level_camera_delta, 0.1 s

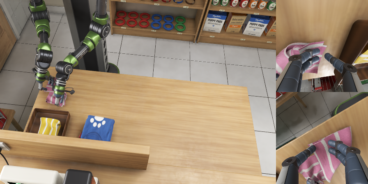R -528 1336 927, 2 100 4, 50 -4 87, 31, tips 0 -25 145, 12 24 147, -12 24 147. L -437 1332 804, -23 96 -18, -9 -20 -98, 12, tips 0 15 145, 12 -14 147, -12 -14 146. Base. Camera 1356, 3 83 56, 100 -4 0

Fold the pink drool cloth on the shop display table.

R500504500500500500498t500501501i500498500m500498500 L500501500500500500502t500500500i500497502m500500500 B500500500
